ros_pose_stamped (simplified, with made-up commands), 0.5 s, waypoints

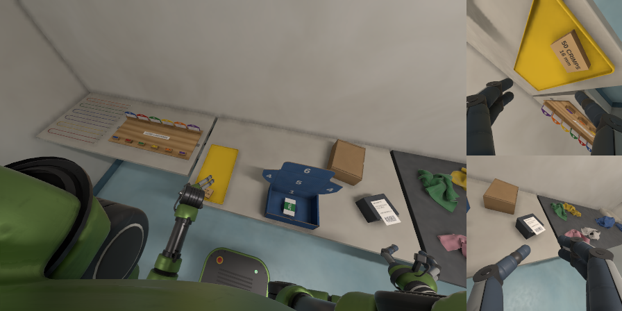R 294 -505 1081, 72 -50 -47, -27 -84 48, 42, tips 0 -30 146, 12 29 147, -12 29 147. L 420 268 920, 74 -5 -67, -40 78 -49, 97, tips 0 58 145, 12 -56 147, -12 -56 146. Base. Head 15 55. Camera 100 18 1698, 55 15 -82, 26 -97 0
right_pose: {position: {x: 0.2936, y: -0.5053, z: 1.0814}, orientation: {x: 0.858, y: -0.016, z: 0.428, w: 0.285}}
right_gripper: {position: 0.0424}
right_thumb: {thumb_x: 0.0000, thumb_y: -0.0305, thumb_z: 0.1457}
right_index: {index_x: 0.0115, index_y: 0.0290, index_z: 0.1470}
right_middle: {middle_x: -0.0115, middle_y: 0.0291, middle_z: 0.1465}
left_pose: {position: {x: 0.4205, y: 0.2680, z: 0.9198}, orientation: {x: -0.296, y: 0.865, z: -0.155, w: 0.374}}
left_gripper: {position: 0.0969}
left_thumb: {thumb_x: 0.0000, thumb_y: 0.0578, thumb_z: 0.1452}
left_index: {index_x: 0.0115, index_y: -0.0563, index_z: 0.1467}
left_middle: {middle_x: -0.0115, middle_y: -0.0560, middle_z: 0.1463}
base: {forward: 0.0000, left: 0.0000, turn_left: 0.000}
head: {pan: 0.261, tilt: 0.959}

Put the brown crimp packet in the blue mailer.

right_pose: {position: {x: 0.2939, y: -0.5053, z: 1.0814}, orientation: {x: 0.858, y: -0.015, z: 0.427, w: 0.285}}
right_gripper: {position: 0.0428}
right_thumb: {thumb_x: 0.0000, thumb_y: -0.0305, thumb_z: 0.1456}
right_index: {index_x: 0.0115, index_y: 0.0296, index_z: 0.1470}
right_middle: {middle_x: -0.0115, middle_y: 0.0285, middle_z: 0.1464}
left_pose: {position: {x: 0.4209, y: 0.2681, z: 0.9189}, orientation: {x: 0.037, y: 0.993, z: -0.027, w: 0.106}}
left_gripper: {position: 0.0974}
left_thumb: {thumb_x: 0.0000, thumb_y: 0.0581, thumb_z: 0.1452}
left_index: {index_x: 0.0115, index_y: -0.0567, index_z: 0.1467}
left_middle: {middle_x: -0.0115, middle_y: -0.0564, middle_z: 0.1463}
base: {forward: 0.0001, left: 0.0001, turn_left: 0.000}
head: {pan: 0.264, tilt: 0.960}
